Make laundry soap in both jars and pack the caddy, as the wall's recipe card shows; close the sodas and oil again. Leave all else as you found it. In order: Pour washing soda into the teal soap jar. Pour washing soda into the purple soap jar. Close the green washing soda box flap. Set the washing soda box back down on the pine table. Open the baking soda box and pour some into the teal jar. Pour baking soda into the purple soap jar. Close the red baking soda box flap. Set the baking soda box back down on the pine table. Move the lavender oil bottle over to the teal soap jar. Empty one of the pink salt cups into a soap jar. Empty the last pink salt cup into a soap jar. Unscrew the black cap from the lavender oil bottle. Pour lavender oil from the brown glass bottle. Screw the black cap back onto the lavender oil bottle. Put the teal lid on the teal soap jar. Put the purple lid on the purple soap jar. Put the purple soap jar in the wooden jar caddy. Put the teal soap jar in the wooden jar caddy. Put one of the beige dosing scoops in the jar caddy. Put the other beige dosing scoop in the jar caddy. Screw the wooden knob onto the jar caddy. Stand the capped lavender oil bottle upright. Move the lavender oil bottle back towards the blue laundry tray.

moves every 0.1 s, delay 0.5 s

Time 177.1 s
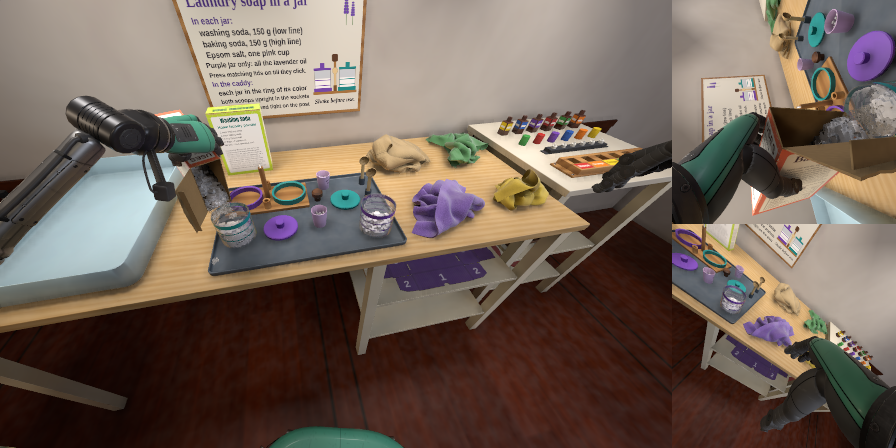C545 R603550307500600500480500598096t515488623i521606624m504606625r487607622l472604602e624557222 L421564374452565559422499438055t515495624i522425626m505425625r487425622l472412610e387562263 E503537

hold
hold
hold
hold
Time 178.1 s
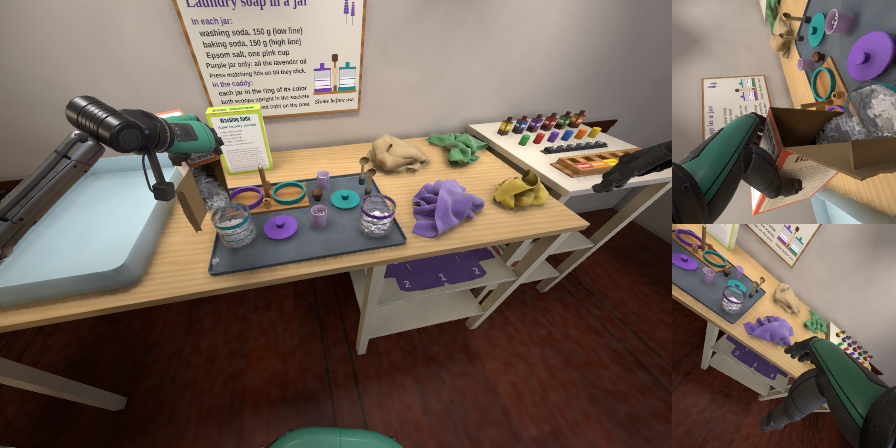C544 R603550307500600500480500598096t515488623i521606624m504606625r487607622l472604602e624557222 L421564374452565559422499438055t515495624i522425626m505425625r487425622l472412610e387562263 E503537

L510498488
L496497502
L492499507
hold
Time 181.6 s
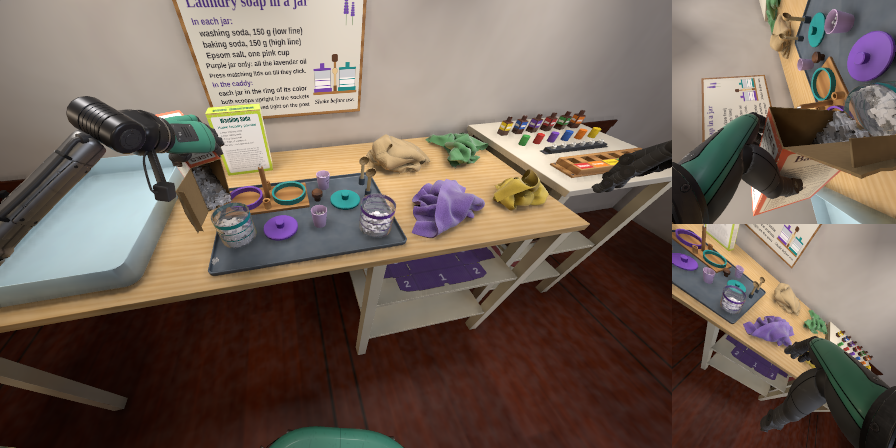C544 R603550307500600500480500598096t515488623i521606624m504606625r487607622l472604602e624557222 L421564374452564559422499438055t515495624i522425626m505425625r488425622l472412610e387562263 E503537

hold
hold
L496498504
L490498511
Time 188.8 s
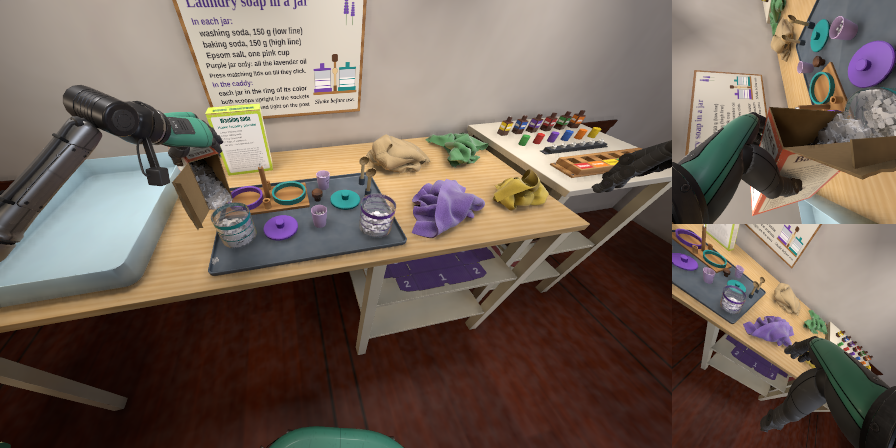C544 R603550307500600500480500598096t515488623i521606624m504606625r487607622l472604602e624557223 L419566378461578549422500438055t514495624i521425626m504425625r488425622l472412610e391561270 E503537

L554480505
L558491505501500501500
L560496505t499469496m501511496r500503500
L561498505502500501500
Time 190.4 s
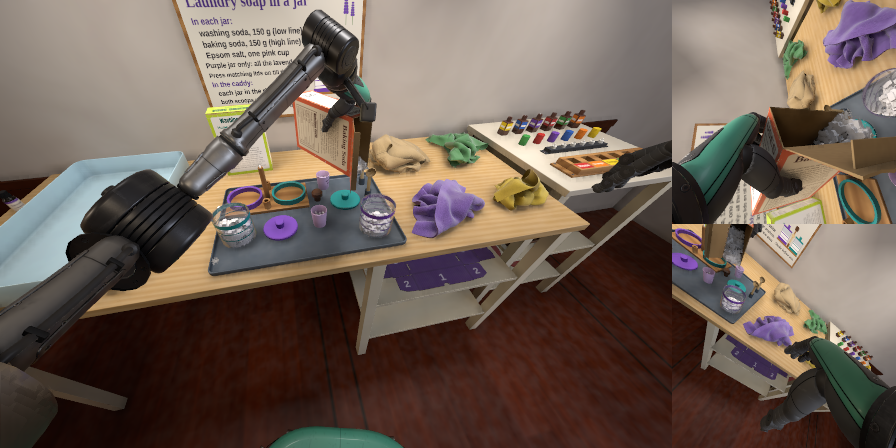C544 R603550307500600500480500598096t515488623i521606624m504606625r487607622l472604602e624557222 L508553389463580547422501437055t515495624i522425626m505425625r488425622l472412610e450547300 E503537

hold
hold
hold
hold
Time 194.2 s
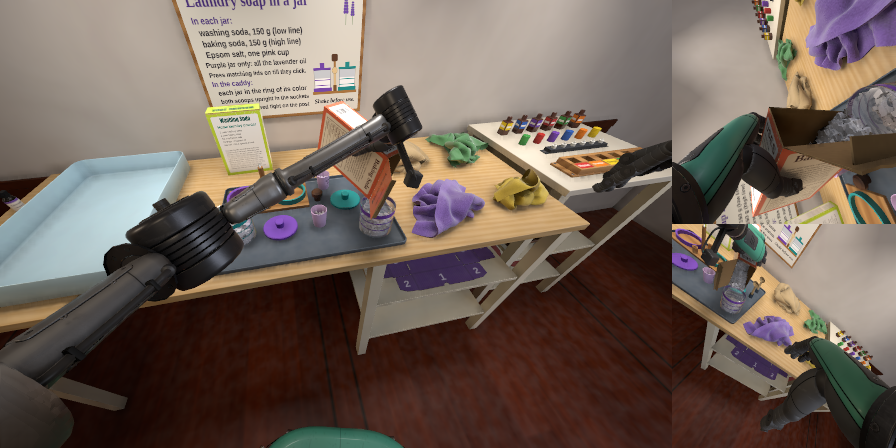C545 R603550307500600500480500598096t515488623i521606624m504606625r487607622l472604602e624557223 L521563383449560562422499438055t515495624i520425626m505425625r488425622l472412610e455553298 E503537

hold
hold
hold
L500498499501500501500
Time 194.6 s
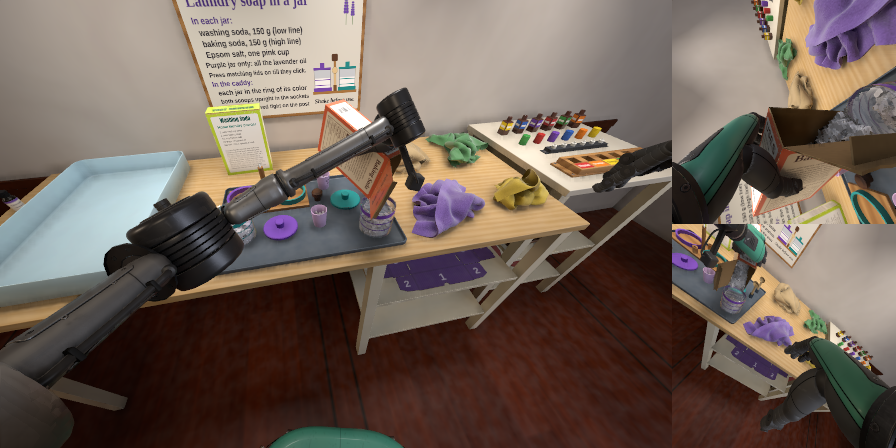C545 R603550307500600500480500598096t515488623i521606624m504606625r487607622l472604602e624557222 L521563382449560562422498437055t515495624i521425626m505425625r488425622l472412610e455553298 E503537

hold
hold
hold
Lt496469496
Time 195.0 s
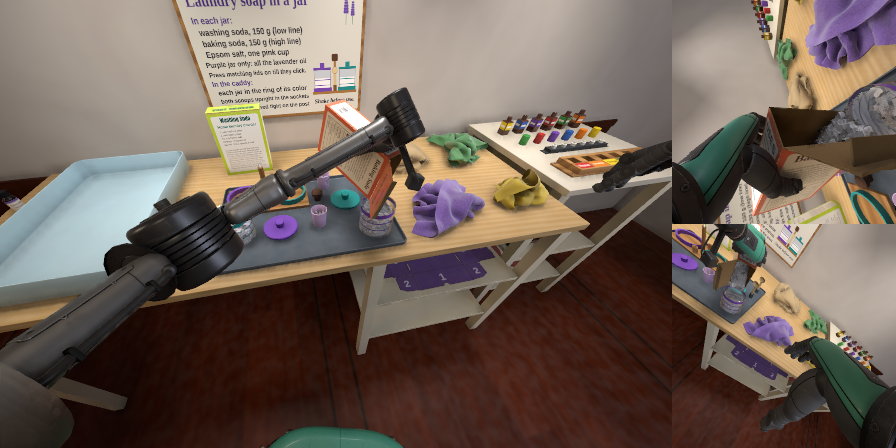C545 R603550307500600500480500598096t515488623i521606624m504606625r487607622l472604602e624557222 L521563383449560562422498437055t515495624i521425626m505425625r488425622l472412610e455553298 E503537

hold
hold
L501498499
hold
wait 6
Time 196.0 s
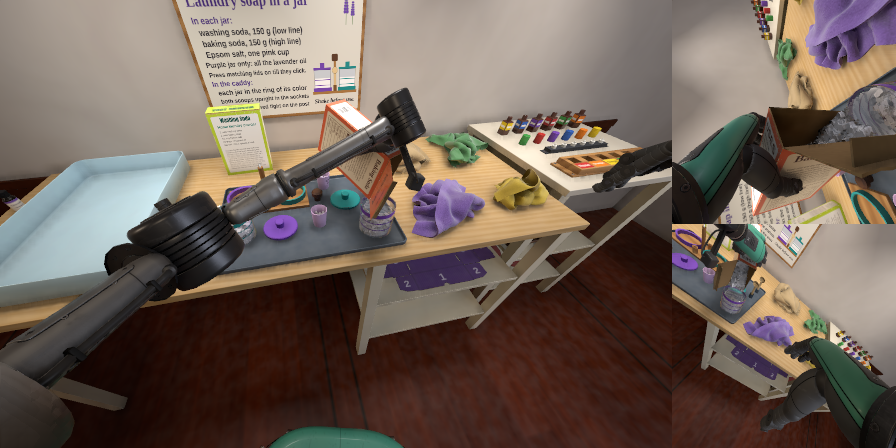C545 R603550307500600500480500598096t515488623i521606624m504606625r487607622l472604602e624557222 L521563383449560562422498437055t515495624i521425626m505425625r488425622l472412610e455553298 E503537

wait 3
L497499503
L490499510
L494498505
L512497485
L516498481
L496497503
L486498513
L503499494
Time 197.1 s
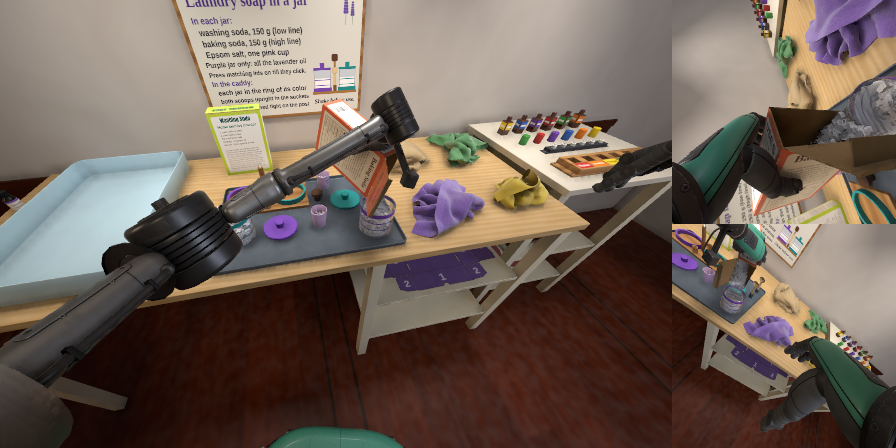C545 R603550307500600500480500598096t515488623i521606624m504606625r487607622l472604602e624557222 L519564385449560562422498437055t515495624i521425626m505425625r488425622l472412610e454553298 E503537

L513498485
L497497503
L487497512
L504499493
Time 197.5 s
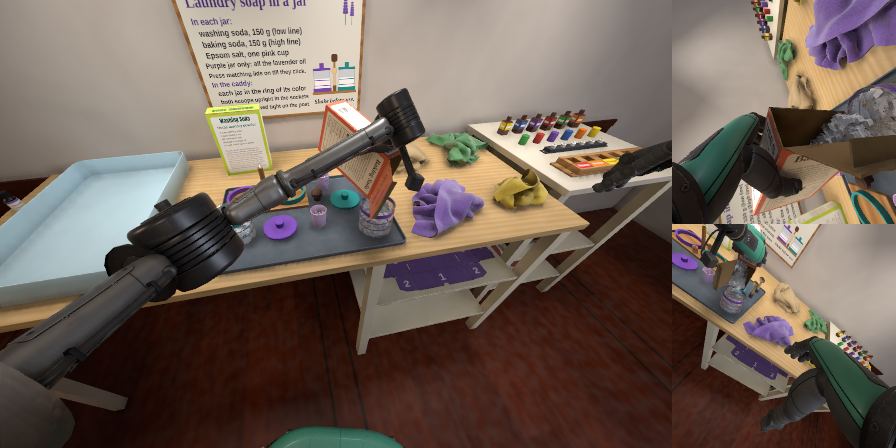C544 R603550307500600500480500598096t515488623i521606624m504606625r487607622l472604602e624557223 L519563384448559562422498437055t514495624i521425626m505425625r488425622l472412610e454553298 E503537

L516498481
L505498493
L492498507
L492499507
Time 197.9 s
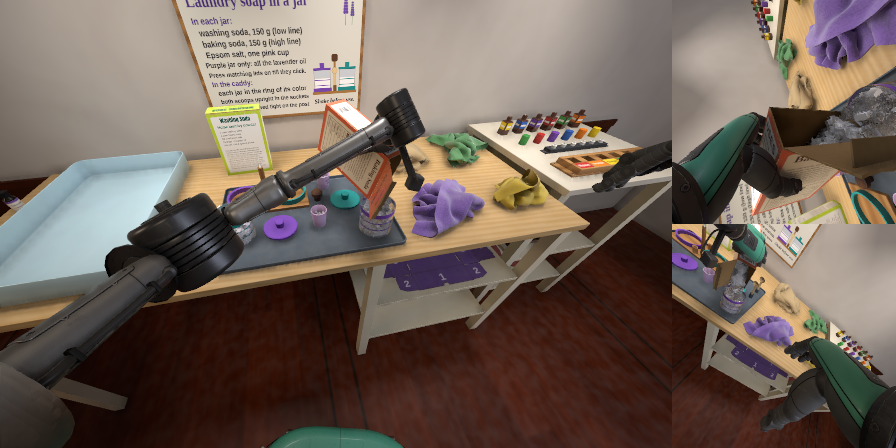C544 R603550307500600500480500598096t515488623i521606624m504606625r487607622l472604602e624557223 L519564384448559562422498437055t514495624i521425626m505425625r488425622l472412610e454554298 E503537

hold
L500498499
hold
L500498498
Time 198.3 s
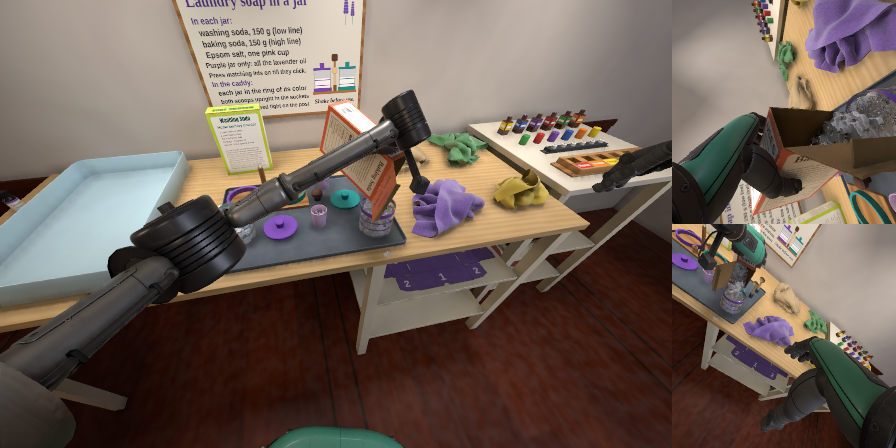C544 R603550307500600500480500598096t515488623i521606624m504606625r487607622l472604602e624557223 L521563382449559562422498437055t514495624i521425626m505425625r488425622l472412610e455554298 E503537

hold
hold
hold
hold
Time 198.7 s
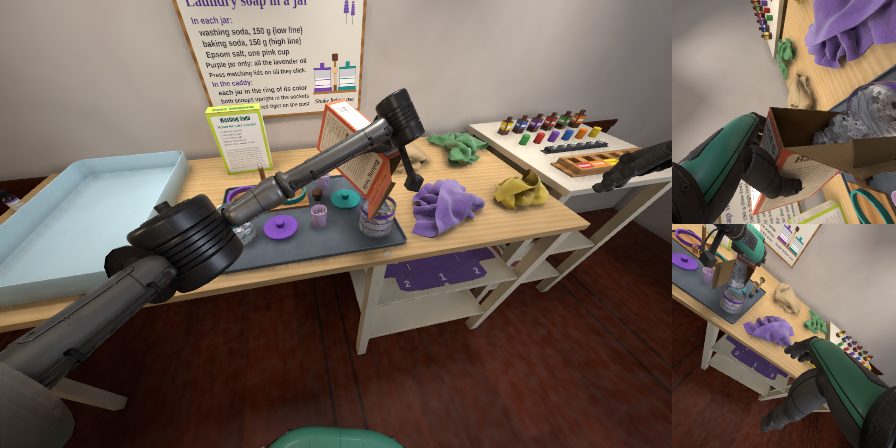C545 R603550307500600500480500598096t515488623i521606624m504606625r487607622l472604602e624557223 L521563382449559562422498437055t514495624i521425626m505425625r488425622l472412610e455554298 E503537

L500498498
hold
hold
hold
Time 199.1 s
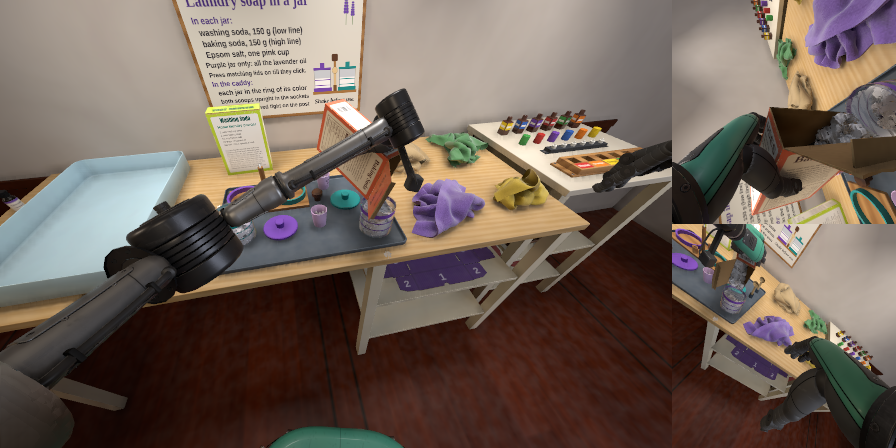C545 R603550307500600500480500598096t515488623i521606624m504606625r487607622l472604602e624557222 L521563382449559562422498437055t514495624i521425626m505425625r488425622l472412610e455554298 E503537

hold
hold
L499500503499500499500
L498501506498500497500
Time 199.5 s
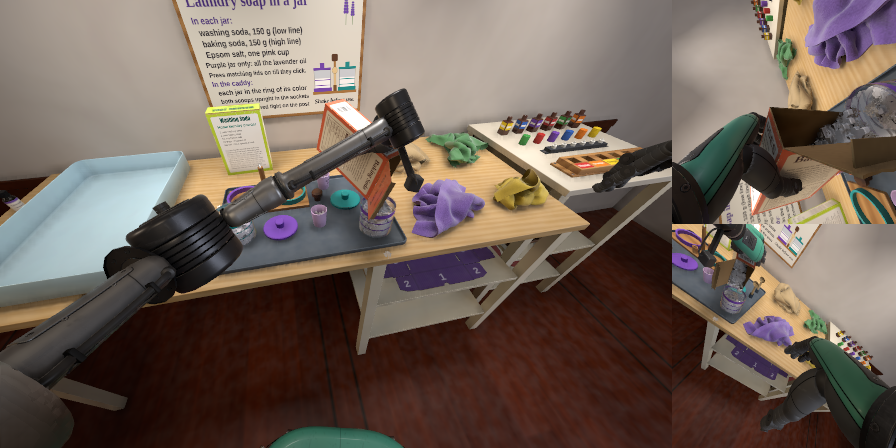C544 R603550307500600500480500598096t515488623i521606624m504606625r487607622l472604602e624557223 L520563382449559562422498437055t514495624i521425626m505425625r488425622l472412610e454554298 E503537

L499500504
L500499501499500499500
L500498499500500500500
L500498499
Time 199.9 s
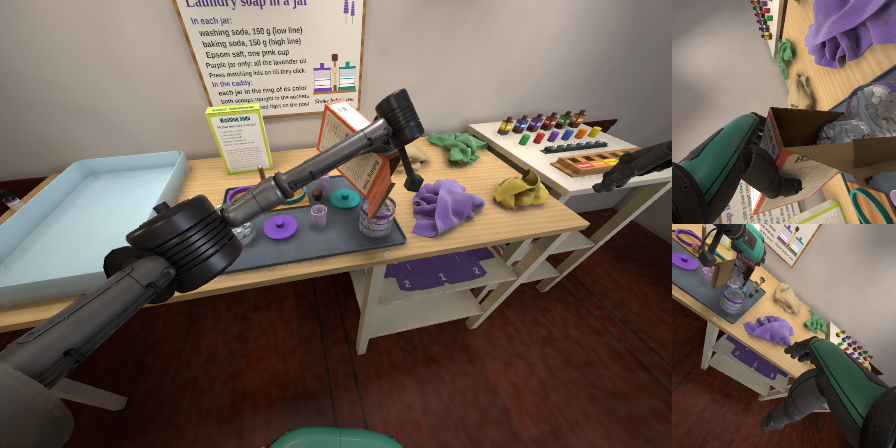C544 R603550307500600500480500598096t515488623i521606624m504606625r487607622l472604602e624557223 L520564382449560562422498437055t514495624i521425626m505425625r488425622l472412610e454554298 E503537

hold
Lt498469496
hold
L495498504
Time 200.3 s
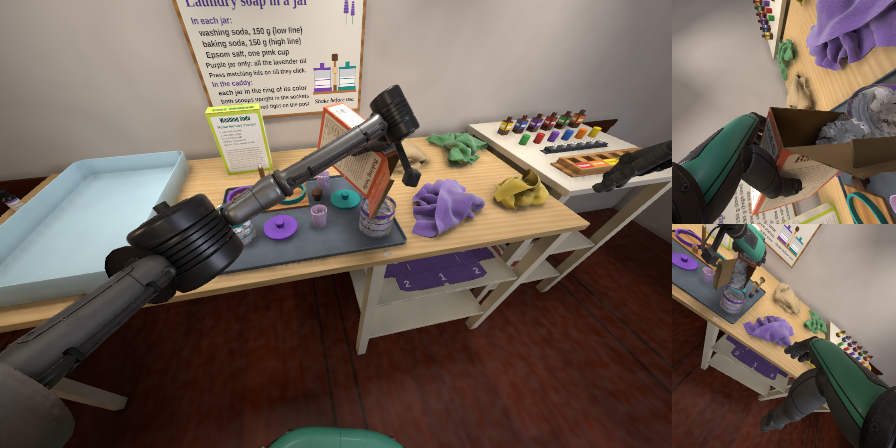C545 R603550307500600500480500598096t515488623i521606624m504606625r487607622l472604602e624557222 L520564384451563560422499437055t514495624i521425626m505425625r488425622l472412610e455554298 E503537

L489498510
L498498500
L517499481
hold
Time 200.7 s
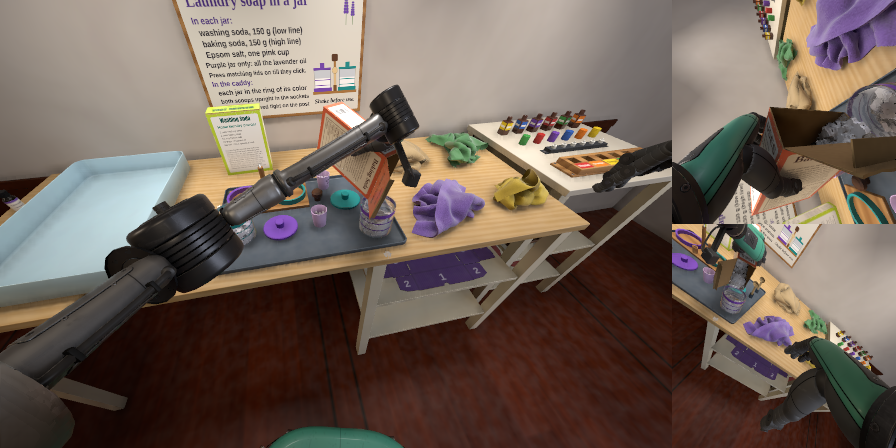C545 R603550307500600500480500598096t515488623i521606624m504606625r487607622l472604602e624557223 L520564384451563560422499437055t514495624i521425626m505425625r488425622l472412610e455554298 E503537

L500498499
L489499508
hold
hold
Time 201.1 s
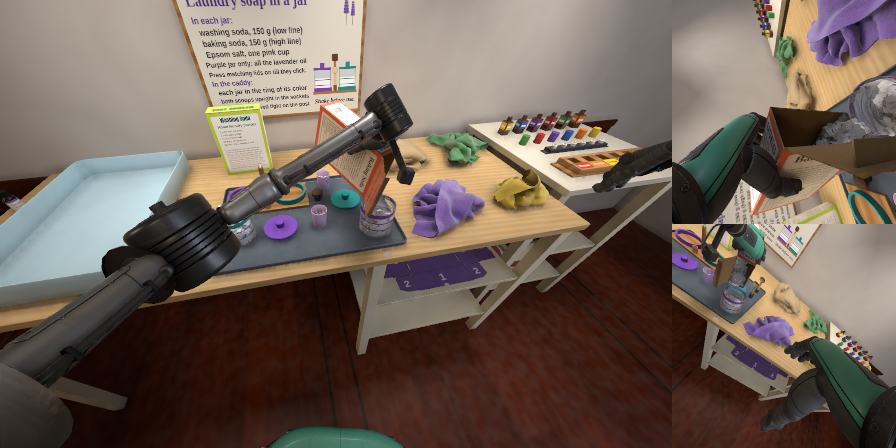C545 R603550307500600500480500598096t515488623i521606624m504606625r487607622l472604602e625557222 L521564382451563560422499437055t514495624i521425626m505425625r488425622l472412610e455554297 E503537

hold
hold
L500498499
hold
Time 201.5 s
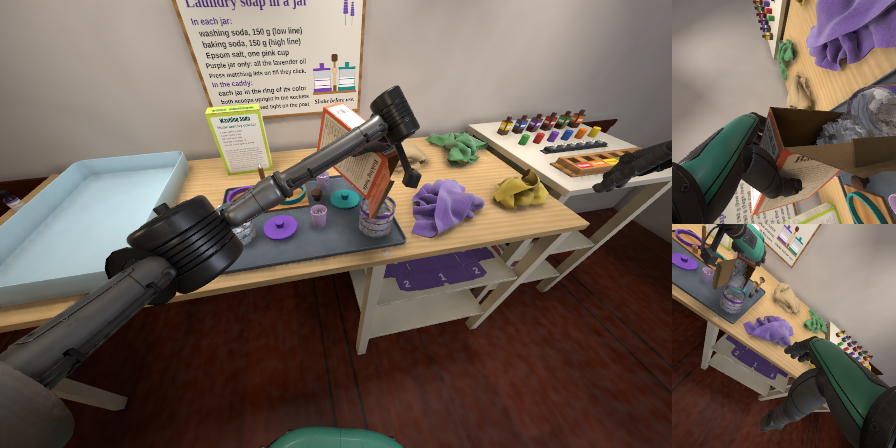C545 R603550307500600500480500598096t515488623i521606624m504606625r487607622l472604602e624557222 L520564383451563560422499437055t514495624i521425626m505425625r488425622l472412610e454554298 E503537

hold
hold
L500498498
hold
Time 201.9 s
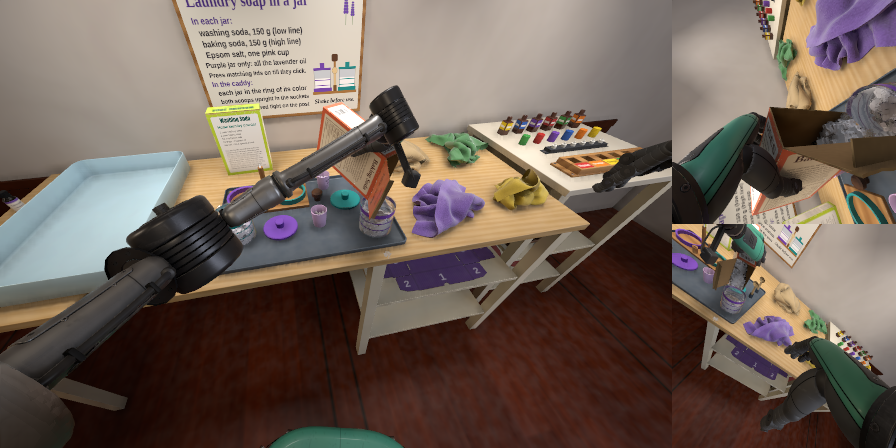C544 R603550307500600500480500598096t515488623i521606624m504606625r487607622l472604602e624557223 L520564383451563560422499437055t514495624i521425626m505425625r488425622l472412610e454554298 E503537

hold
hold
hold
Lt499469496
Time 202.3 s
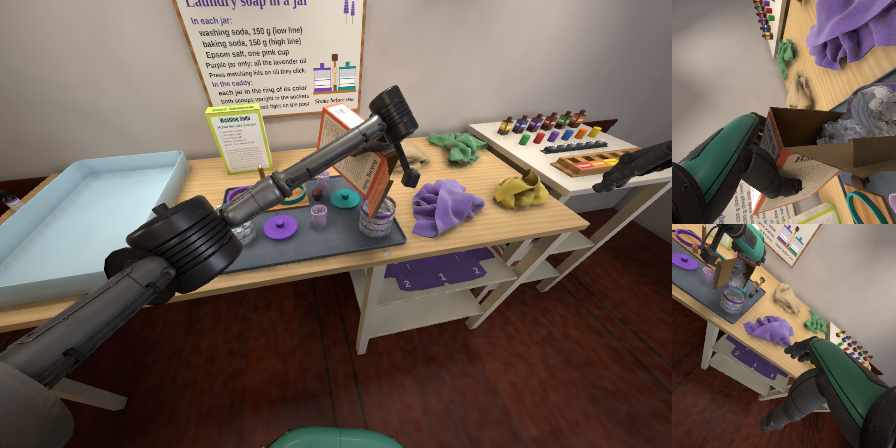C545 R603550307500600500480500598096t515488623i521606624m504606625r487607622l472604602e624557223 L520564383451563560422499437055t514495624i521425626m505425625r488425622l472412610e454555298 E503537

L498499501
L492499507
L491498509
L506498493
L519498478
L511498488
L496498505
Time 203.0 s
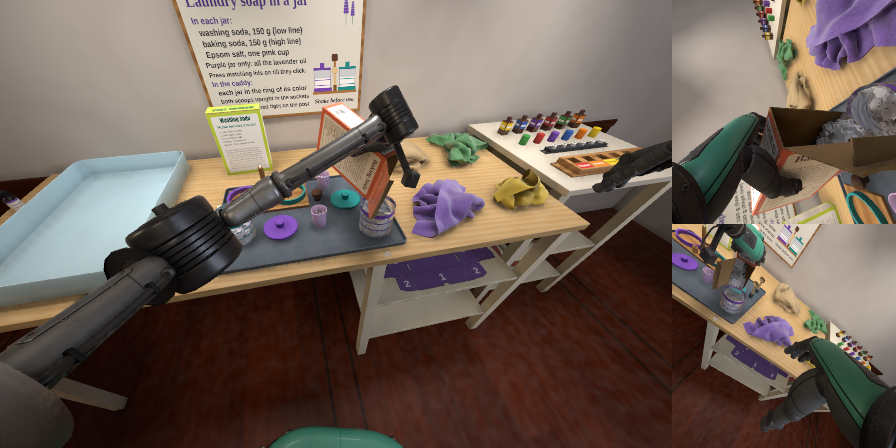C544 R603550307500600500480500598096t515488623i521606624m504606625r487607622l472604602e624557223 L519564384451563560422499437055t515495624i521425626m505425625r488425622l472412610e453555298 E503537

L491499509
hold
hold
hold
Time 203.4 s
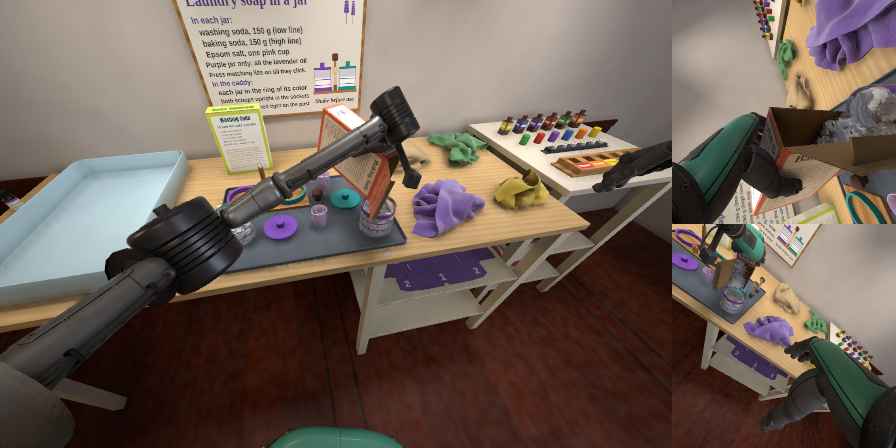C545 R603550307500600500480500598096t515488623i521606624m504606625r487607622l472604602e624557222 L522564380451563560422499438055t515495624i521425626m505425625r488425622l472412610e455555297 E503537

hold
hold
hold
hold
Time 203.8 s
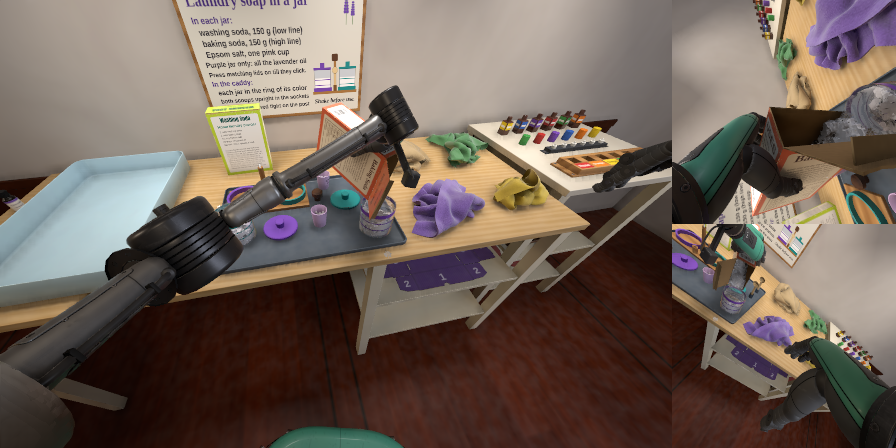C545 R603550307500600500480500598096t515488623i521606624m504606625r487607622l472604602e624557222 L520564383451563560422499437055t515495624i521425626m505425625r488425622l472412610e454555298 E503537

hold
hold
hold
hold
hold
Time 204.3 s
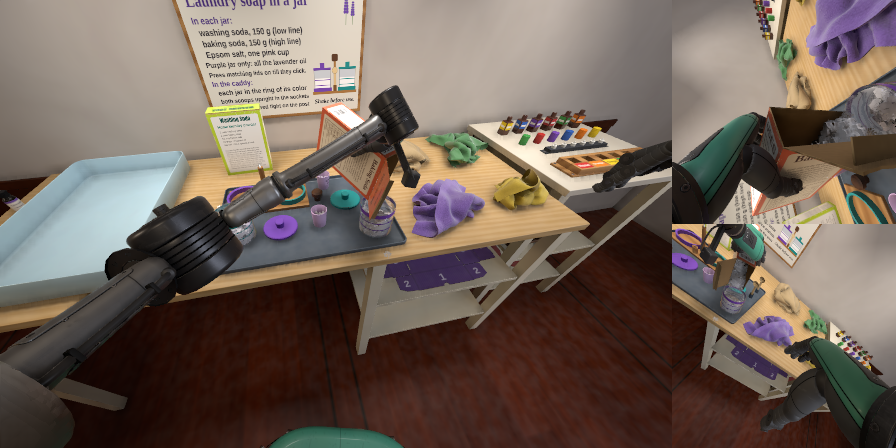C545 R603550307500600500480500598096t515488623i521606624m504606625r487607622l472604602e624557223 L520564383451563560422499437055t515495624i521425626m505425625r488425622l472412610e454555298 E503537

hold
L495498505
L488498512
L498499501
L518499479
L513498486
L488497512
L488498511
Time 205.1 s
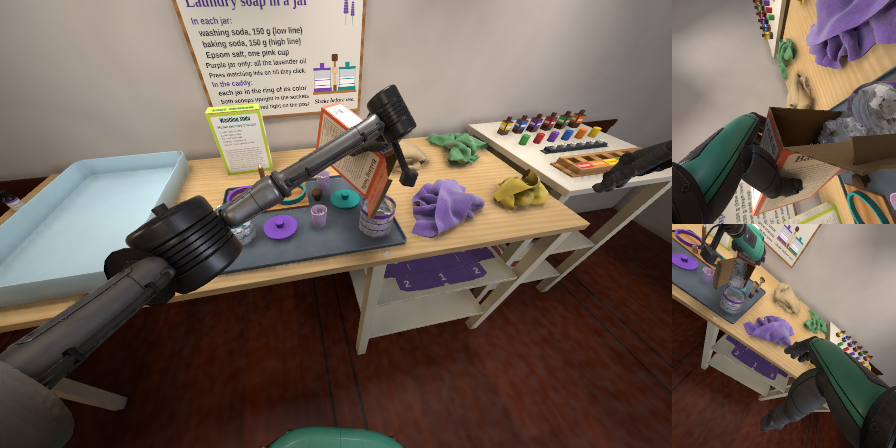C544 R603550307500600500480500598096t515488623i521606624m504606625r487607622l472604602e624557223 L517564386451563560422499437055t515495624i521425626m505425625r488425622l472412610e453554298 E503537

L511500486
L517499482
L501497500
L491498510
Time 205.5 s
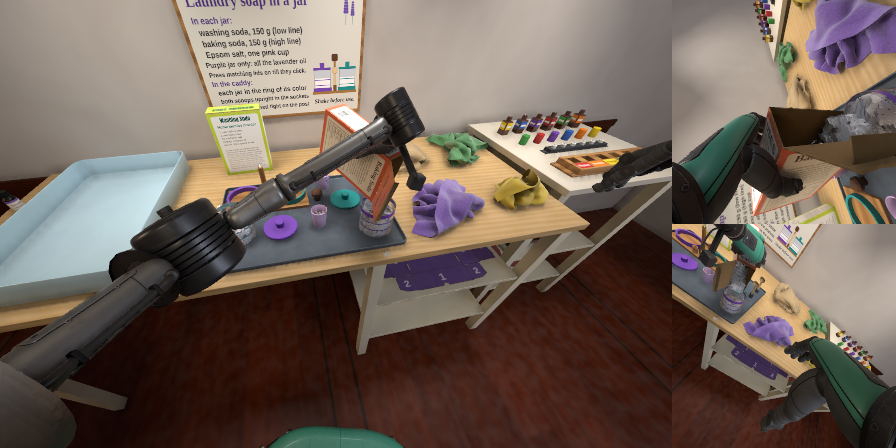C544 R602550307500600500480499598096t515488623i521606624m504606625r487607622l472604602e624557223 L519564384451563560422499437055t515495624i521425626m505425625r488425622l472412610e453555298 E503537

L493499506
hold
hold
hold
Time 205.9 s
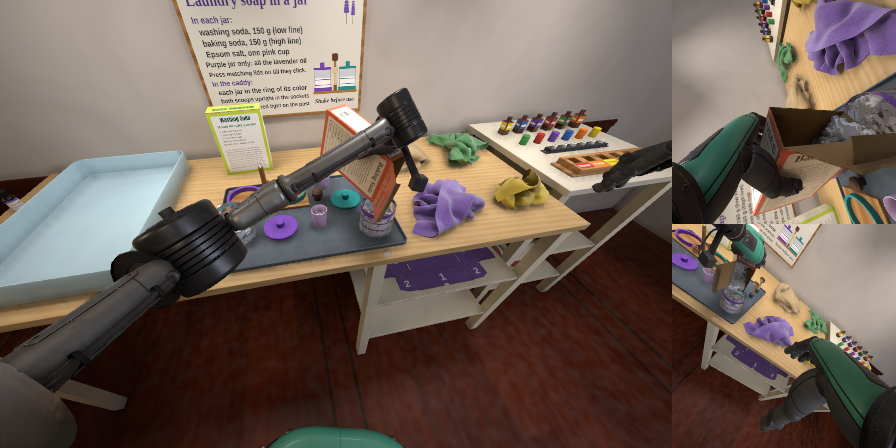C544 R602550307500600500480500598096t515488623i521606624m504606625r487607622l472604602e624557223 L521564382451563560422499437055t515495624i521425626m505425625r488425622l472412610e455555298 E503537

hold
Lt497469496i500517496m499510497
hold
hold
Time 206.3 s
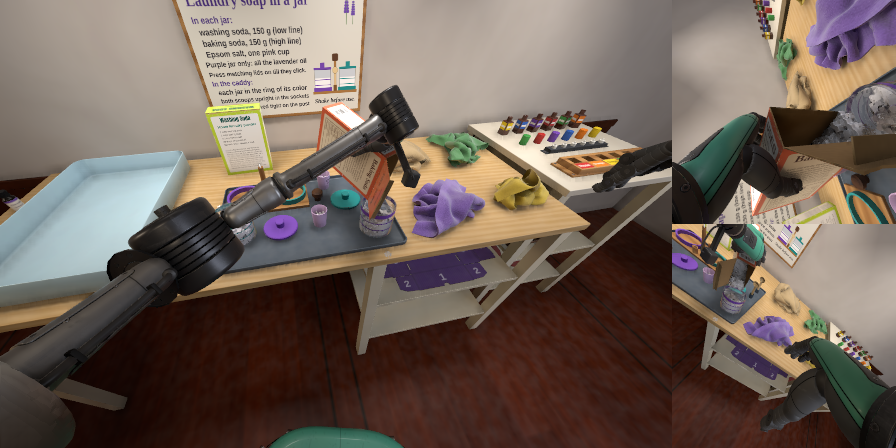C545 R603550307500600500480500598096t515488623i521606624m504606625r487607622l472604602e624557222 L520564383451563560422499437055t515495624i521425626m505425625r488425622l472412610e455555297 E503537

hold
hold
hold
hold
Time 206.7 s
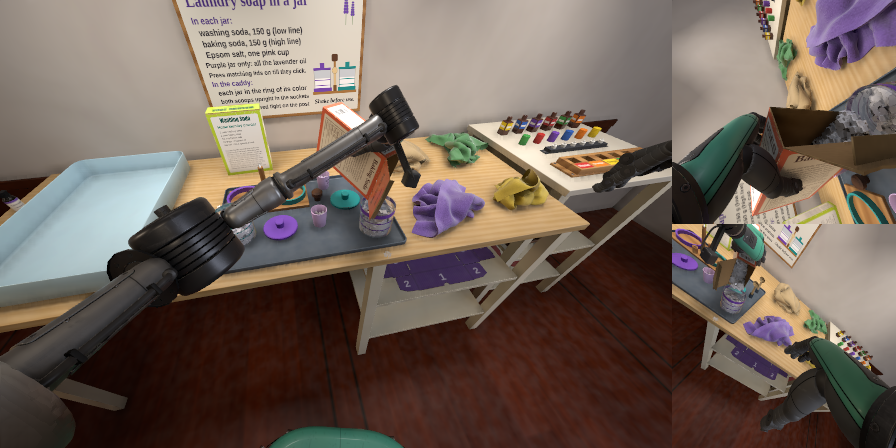C545 R603550307500600500480500598096t515488623i521606624m504606625r487607622l472604602e624557223 L520564383451563560422499437055t515495624i522425626m504425625r488425622l472412610e455555298 E503537

hold
hold
hold
hold
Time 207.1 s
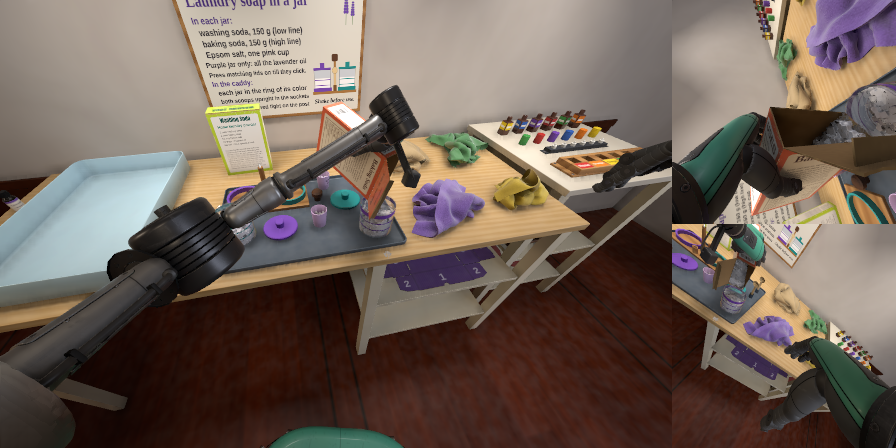C544 R603550307500600500480500598096t515488623i521606624m504606625r487607622l472604602e624557223 L520564383451563560422499437055t514495624i522425626m504425625r488425622l472412610e455555298 E503537

hold
hold
hold
hold
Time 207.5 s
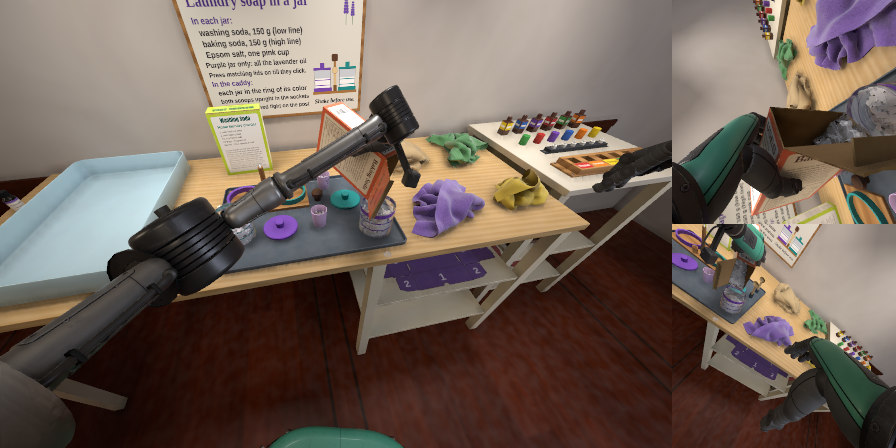C544 R603550307500600500480500598096t515488623i521606624m504606625r487607622l472604602e624557223 L520564383451563560422499437055t514495624i522425626m504425625r488425622l472412610e455555298 E503537

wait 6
L497498502498500498500
L495498506494500495500
L491496511489500491500
L488495515486500487500
L485495516483499484500
L485494516482499483500e501479504
L486494515482500483500e500471505
L485492514483499483500e502465504
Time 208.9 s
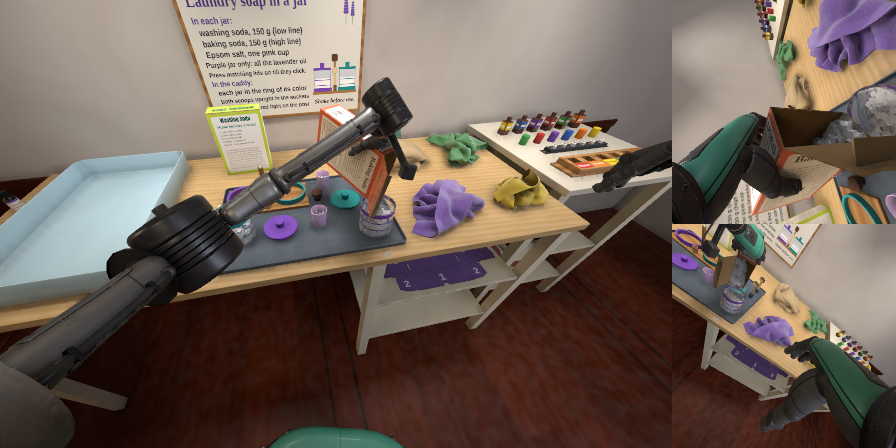C544 R603550307500600500480500598096t515488623i521606624m504606625r487607622l472604602e624557223 L518564386456572554422499438055t514495624i522425626m504425625r488425622l472412610e455553298 E503537

L487485508484497482500e502466503
L489476501485495480500t500469496i499517496m501510497e497472501
L492468490487491479500e481490503
L495463481488487478500e467507503
